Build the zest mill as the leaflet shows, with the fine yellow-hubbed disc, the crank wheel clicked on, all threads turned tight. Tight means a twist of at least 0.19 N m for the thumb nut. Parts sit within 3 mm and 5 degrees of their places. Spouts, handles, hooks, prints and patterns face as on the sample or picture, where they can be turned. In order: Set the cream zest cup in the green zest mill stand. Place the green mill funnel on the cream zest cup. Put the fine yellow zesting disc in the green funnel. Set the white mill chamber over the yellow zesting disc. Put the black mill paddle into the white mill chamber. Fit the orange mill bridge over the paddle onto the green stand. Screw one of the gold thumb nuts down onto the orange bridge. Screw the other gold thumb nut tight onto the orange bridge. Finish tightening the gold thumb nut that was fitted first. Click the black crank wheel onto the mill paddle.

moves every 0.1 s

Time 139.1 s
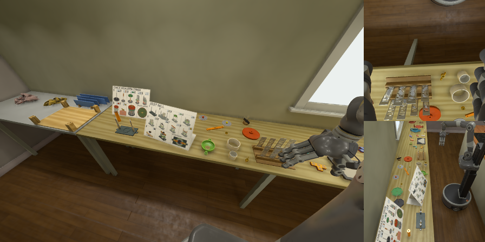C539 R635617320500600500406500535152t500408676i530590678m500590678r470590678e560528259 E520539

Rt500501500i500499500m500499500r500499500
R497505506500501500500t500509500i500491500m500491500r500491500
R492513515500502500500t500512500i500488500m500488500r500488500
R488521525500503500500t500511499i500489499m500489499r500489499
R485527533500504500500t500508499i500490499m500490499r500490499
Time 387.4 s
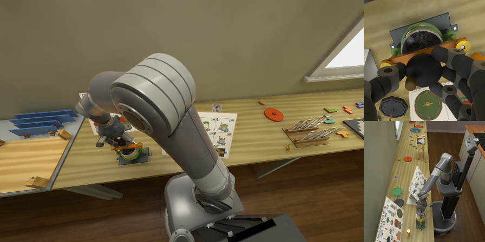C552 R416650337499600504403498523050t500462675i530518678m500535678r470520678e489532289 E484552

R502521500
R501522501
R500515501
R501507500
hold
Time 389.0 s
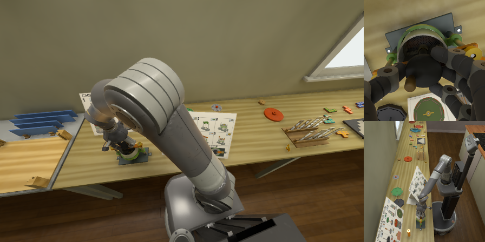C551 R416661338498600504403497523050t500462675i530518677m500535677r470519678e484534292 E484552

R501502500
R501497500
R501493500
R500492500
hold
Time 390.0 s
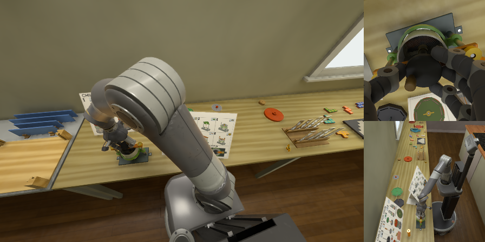C552 R416660337499600503403498523050t500462675i530518678m500535678r470519678e485534291 E484552

hold
hold
Rt500522494i500489496m500488498r500488496
Rt500508499i500496499m500496500r500496499
Rt500499500i500501500m500501500r500501500
Rt500498500i500502500m500502500r500502500
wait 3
Ri500501500
Rr500501500
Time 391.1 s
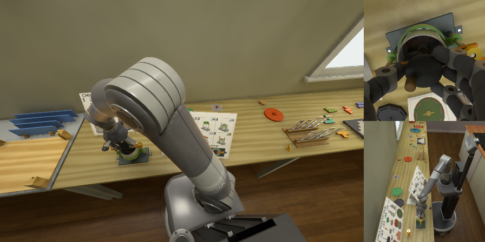C552 R416661337499600504403498523055t500459675i530521678m500538678r470522678e485534291 E484552

hold
hold
Rt500491500i500515500m500509500r500515500
Rt500487500i500520500m500510500r500520500
Rt500491501i500525500r500525500
Rt500498500i500513500m500501500r500512500
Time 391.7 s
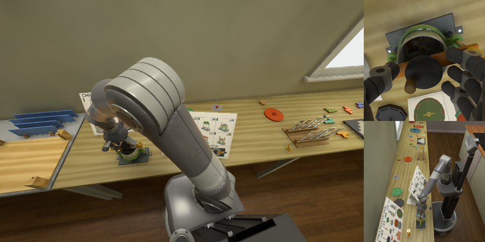C552 R417661337499600504403498523074t500449676i530543678m500547678r470544678e485534291 E484552

Rt500504500i500504500m500497500r500503500
Rt500506500
Rr500498500
hold
Rt500501500i500499500
R500494500
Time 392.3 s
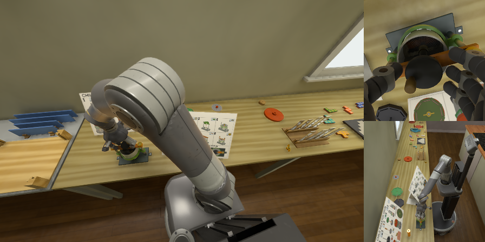C552 R417661337499600504403498523066t500455676i530544678m500544678r470544678e485534291 E484552

R500483500
R500472500499500500500
R501465500498500499500
R500466501497500499500
R500473500
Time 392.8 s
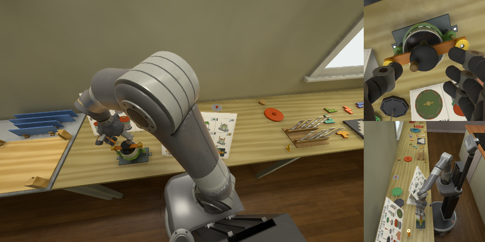C552 R417646337499600501403499523066t500455676i530543678m500544678r470544678e491531290 E484552

R500482500
hold
R500499500
hold
hold
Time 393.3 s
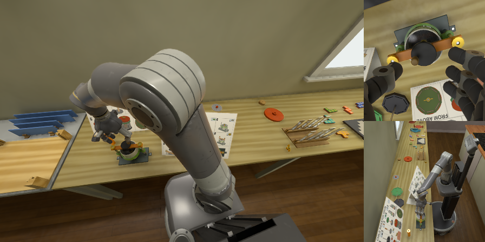C552 R417641337499600500403499523066t500455676i530543678m500544678r470544678e493530289 E484552

hold
hold
hold
hold
hold
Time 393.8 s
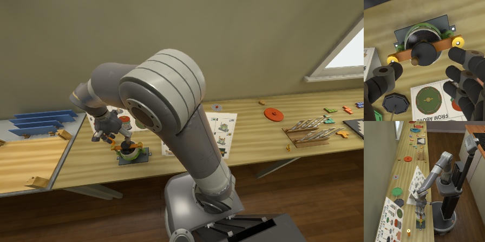C552 R417641337500600500403499523066t500455676i530543678m500544678r470544678e493530289 E484552

hold
hold
hold
hold
hold
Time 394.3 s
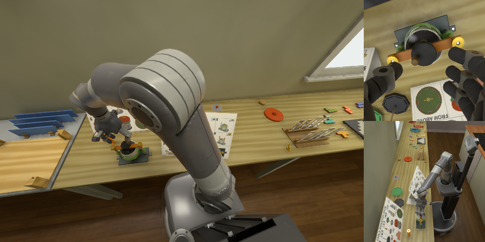C552 R417641337500600500403499523066t500455676i530543678m500544678r470544678e493530289 E484552

done
